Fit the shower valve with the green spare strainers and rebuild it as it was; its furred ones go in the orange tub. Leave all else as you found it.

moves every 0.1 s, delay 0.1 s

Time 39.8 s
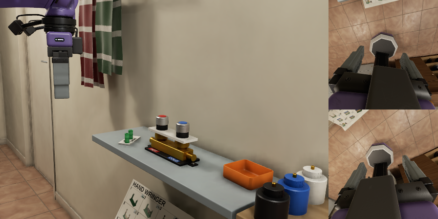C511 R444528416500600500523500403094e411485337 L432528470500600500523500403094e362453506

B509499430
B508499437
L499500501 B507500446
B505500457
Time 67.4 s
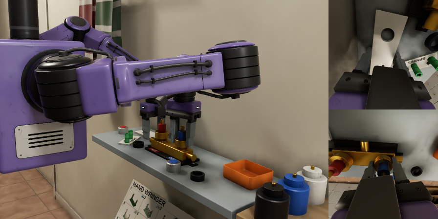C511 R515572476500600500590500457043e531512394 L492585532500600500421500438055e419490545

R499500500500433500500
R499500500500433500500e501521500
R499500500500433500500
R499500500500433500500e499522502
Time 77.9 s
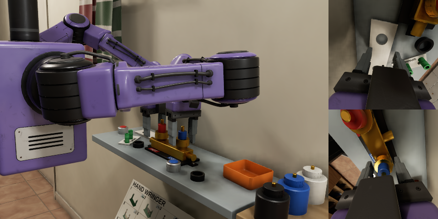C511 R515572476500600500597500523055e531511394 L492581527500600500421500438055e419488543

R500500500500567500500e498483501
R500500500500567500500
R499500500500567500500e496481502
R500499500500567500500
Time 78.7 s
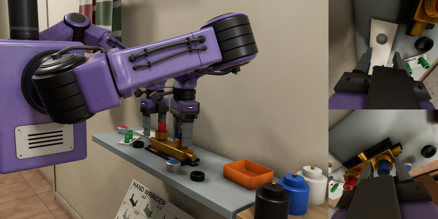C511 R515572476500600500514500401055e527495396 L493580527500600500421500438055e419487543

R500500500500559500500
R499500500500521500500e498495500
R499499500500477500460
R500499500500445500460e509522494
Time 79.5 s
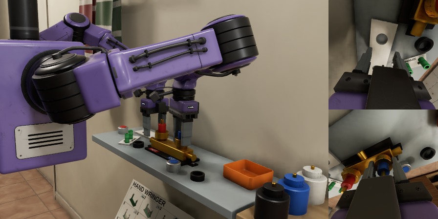C511 R515572476500600500557500418043e529500395 L492580527500600500421500438055e419487543

R500500501500432500500e505521497
R500500501500433500500
R500500501500433501500e504523498
R500500501500433501500
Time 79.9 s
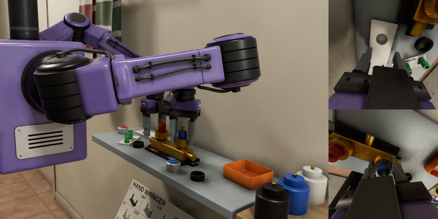C511 R515571476500600500599500487043e530507394 L493580527500600500421500438055e419487543

R500500501500433501500e503524499
R499500501500433501500
R499500501500433501500e501523500 Le500499500
R499500501500433501500
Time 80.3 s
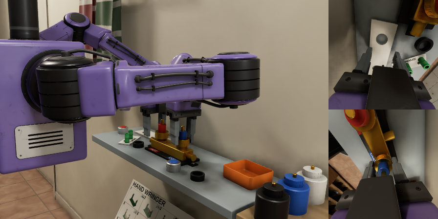C511 R515571476500600500576500564043e531515394 L493580527500600500421500438055e419487543

R499500501500433501500e500523501
R499500501500432501500
R498500501500432500500e499522501
R498500500500433500500e498522503
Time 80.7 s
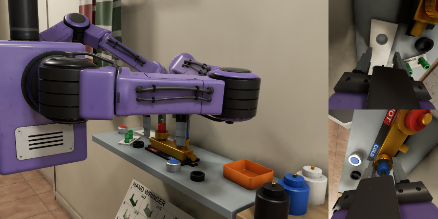C511 R515571476500600500503500600043e531522394 L493580527500600500421500438055e419487543

R498500500500433500500
R498500500499433500500e497522503
R498500500499432500500
R499500500499433500500e495523506
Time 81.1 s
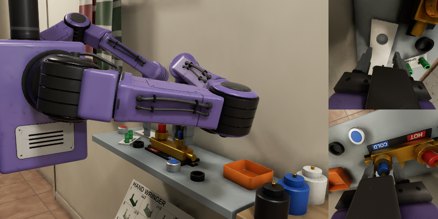C511 R515571477500600500429500570043e530530395 L493581527500600500421500438055e419487543

R499500499500433500500
R499500499500433500500e494523505
R499500499500432500500
R499500499500432500500e492523506
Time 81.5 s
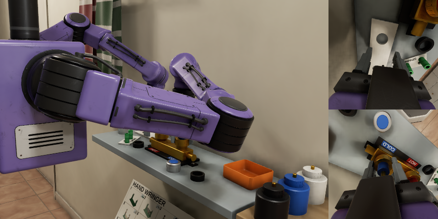C511 R515571477500600500400500494043e528538396 L492581527500600500421500438055e419487543

R500500499500437500500
R500500499500456500500
hold
hold
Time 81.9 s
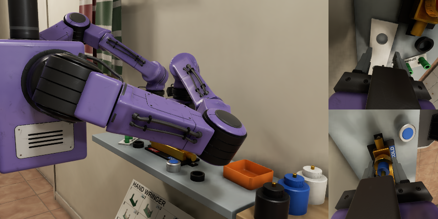C511 R515571477500600500421500439043e526543398 L492580527500600500421500438055e419487543

hold
hold
R500500499500523500512e503494498
R500500499500547500500
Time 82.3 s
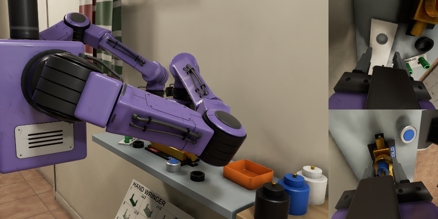C511 R515571476500600500418500443054e526543398 L492581527500600500421500438055e419487543

R500500499500564500500e508479494
R500499500500567500500
R500500500500567500500e506479495
R500500500500567500500e505480496
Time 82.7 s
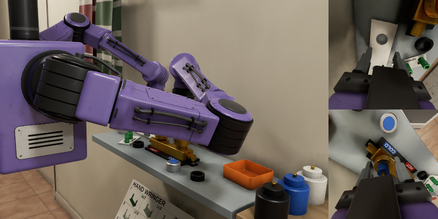C511 R515571476500600500402500520055e529534396 L493580527500600500421500438055e419487543

R500500500500567500500
R500499500500567500500e504480496
R500499500500567500500
R500500500500567500500e502482499
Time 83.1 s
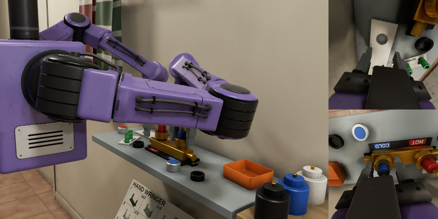C511 R515571476500600500449500586055e531527395 L493581527500600500421500438055e419487543

R500500500500567500500 Le500502501
R500500500500567500500
R500500500500567500500e502478499
R500499500500567500500e501479499
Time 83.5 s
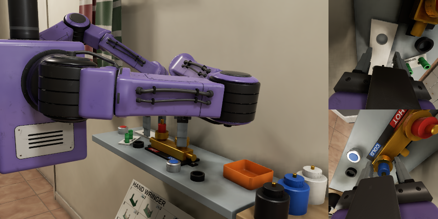C511 R515571476500600500529500596055e531520394 L493581527500600500421500438055e419488544

R500499500500567500500
R500499500500567500500e499479501
R500500500500567500500
R500500500500567500500e498482501
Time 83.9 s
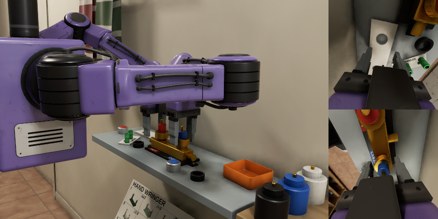C511 R515572476500600500590500543055e531512394 L492581527500600500421500438055e419488544

R500499500500567500500
R499500499500567501500e497481502
R500499499500567500500e496479502
R500500500500566500500
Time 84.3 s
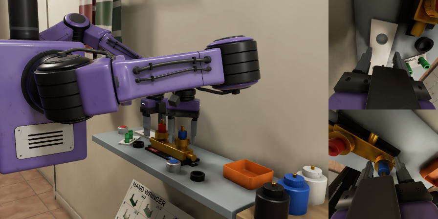C511 R515571476500600500592500462055e530505395 L492580527500600500421500438055e419488544

R500500500500566500500e495480503
R500500500500567500500
R500499500500567500500e494480503
R500499500500567500500
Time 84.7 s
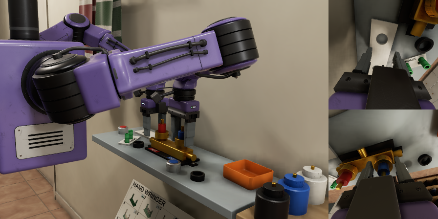C511 R515571476500600500534500406055e528497396 L493580527500600500421500438055e419488544

R499500500500567500500e492479504
R500500500500560500500
R500500500500521500500e498495501
R500499500500476500460
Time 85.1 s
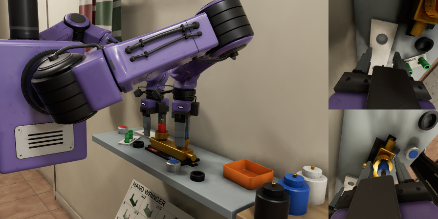C511 R515571476500600499467500405055e525490397 L492580527500600500421500438055e419488544

R500500500501444500460e509521494
R500500500501434500460e509523493
R500500500501433500490e509525494
R500500500501433500490e508525494
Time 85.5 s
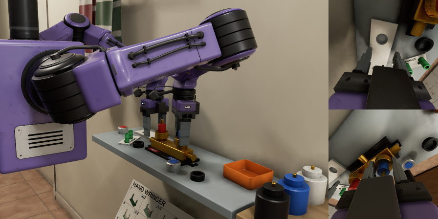C511 R515571476500600500539500408043e528498396 L492581527500600500421500438055e419488544

R500500500501433500490
R500500501501433500500e506524495
R500500501500433500500
R500500501500433500500e504522498
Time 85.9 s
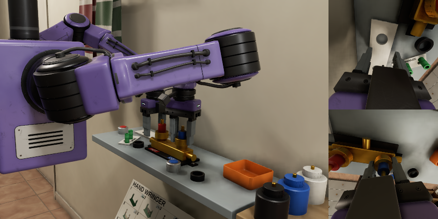C511 R515571476500600500594500467043e530506394 L493580527500600500421500438055e419488544

R500500501500433501500e503521499
R500500501500433501500e503524498
R499500501500433501500
R499500501500433501500e502523498
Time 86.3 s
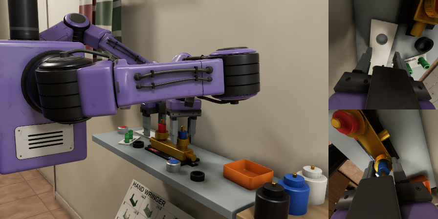C511 R515571476500600500588500547043e531513394 L493580527500600500421500438055e419488544

R499500501500433501500
R499500501500432501500e500522501
R499500501500432501500
R499500500500433501500e499522501
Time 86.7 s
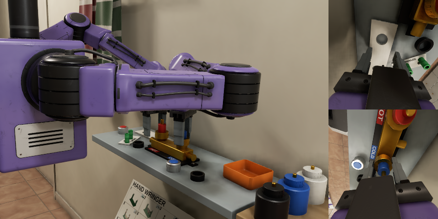C511 R515571476500600500524500597043e531520394 L493581527500600500421500438055e419488544

R498500500500433501500e498523503
R498500500500433500500
R498500500500433500500e497521504
R498500500500433500500
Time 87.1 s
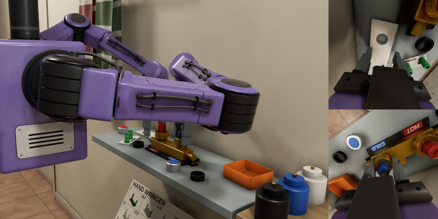C511 R515571476500600500444500583043e531528395 L493581527500600500421500438055e419488544

R499500500500433500500e496521504
R499500499500432500500e495522505
R499500499500432500500
R499500499500433500500e493523506
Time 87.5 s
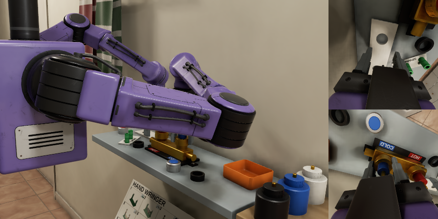C511 R515571477500600500401500514043e529535396 L492581527500600500421500438055e419488544

R499500499500433500500
R500500499500437500500e492522506
R500500499500456500500
R500500499500478500500
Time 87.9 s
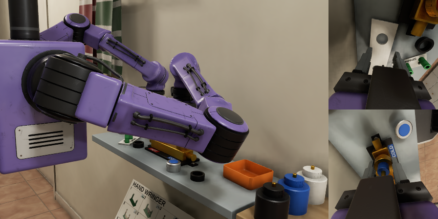C511 R515571476500600500418500443043e526543398 L492581527500600500421500438055e419488544

hold
hold
hold
R500500499500524500512
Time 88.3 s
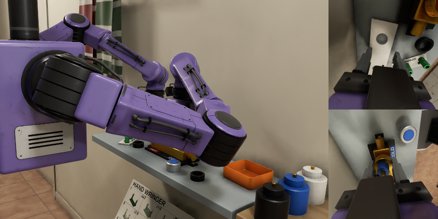C511 R515571476500600500421500438043e526543398 L492581527500600500421500438055e419488544

R500500499500547500500e506484495
R500500499500564500500e507480495
R500499500500567500500
R500499500500567500500e506479496
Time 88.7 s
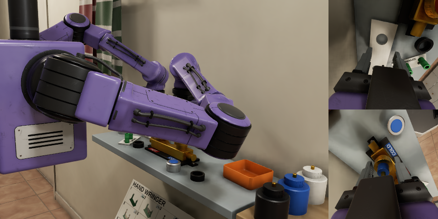C511 R515571476500600500400500499055e529537396 L493580527500600500421500438055e419488544

R500499500500567500500
R499500500500567500500e504481498
R500500500500567500500
R500500500500567500500e503480498
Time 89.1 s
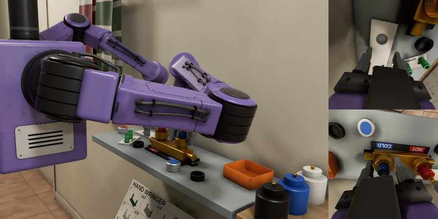C511 R515571476500600500432500573055e530529395 L493581527500600500421500438055e419488544

R500499500500567500500
R500499500500567500500e502480498
R500499500500567500500
R500500500500567500500e501482499
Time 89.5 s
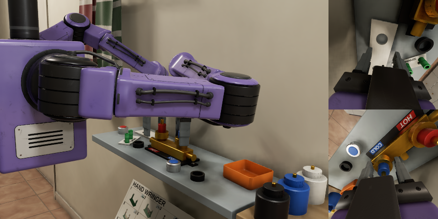C511 R515571476500600500509500600055e531521394 L492581527500600500421500438055e419488544

R500500500500567500500
R500500500500567500500e500482498
R500499500500567500500
R500500500500567500500e499482499
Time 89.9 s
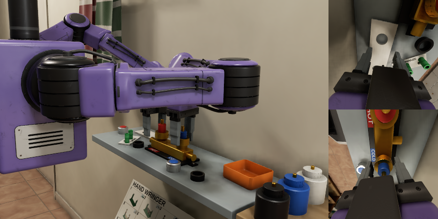C511 R515571476500600500580500560055e531514394 L492581527500600500421500438055e419488544

R500500500500567500500
R500500500500567501500e498482500
R500499500500566500500
R500499500500566500500e496480502
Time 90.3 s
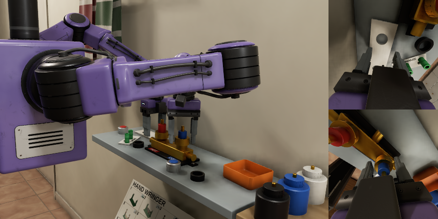C511 R515571476500600500598500482055e530507394 L493580527500600500421500438055e419488544

R500499500500567500500
R499500500500567500500e495480502
R500500500500567500500
R500500499500567500500e494480502
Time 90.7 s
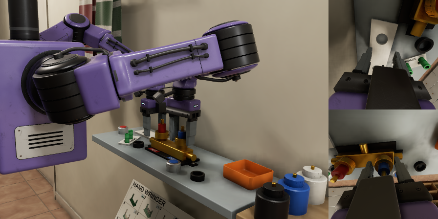C511 R515571476500600500553500415055e528499396 L492580527500600500421500438055e419488544

R500500500500567500500
R500499500500567500500e491478504
R500499500500559500500
R500499500500521500500e498494500
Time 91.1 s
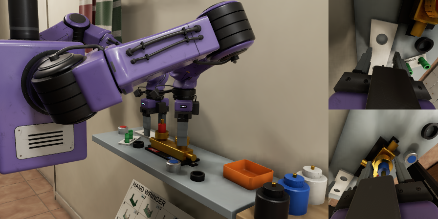C511 R515571476500600500475500403055e525491397 L492581527500600500421500438055e419488544

R500500500500478500460
R500500500501447500460e509520494
R501501499500437500460e509522493
R501500500501434500490e509525494
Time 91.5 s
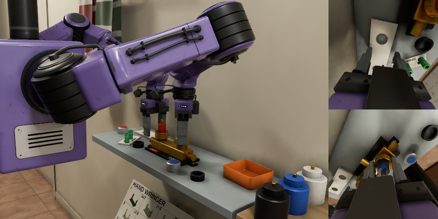C511 R514571476500600500517500401042e527495396 L492581527500600500421500438055e419488544

R500500500500434500490
R500500500500434500490e507524496
R500500501500434500500
R500499501500434500500e505523498
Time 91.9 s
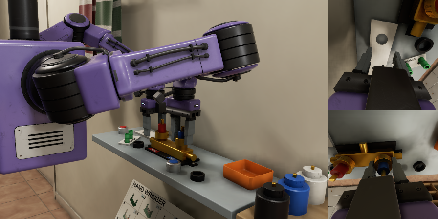C511 R515571476500600500583500445042e530503395 L493581527500600500421500438055e419488544

R500499501500435500500
R500499501500435501500e504522497
R500498501500435501500
R499498501500434501500e503523498
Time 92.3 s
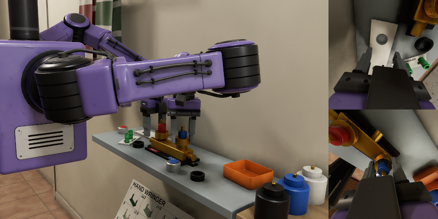C511 R515571476500600500598500522042e531510394 L493580527500600500421500438055e419488544

R499497501500434500500
R499497501500435500500e501521501
R499497501500435500500
R499497501500435501500e500521500
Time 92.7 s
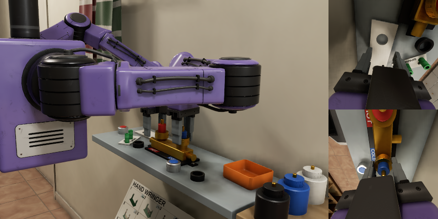C511 R515570476500600500552500586042e531517394 L493581527500600500421500438055e419488544

R499497500500434500500
R499499500500434500500e499522501
R499499500500438500500
R499500500500457500500
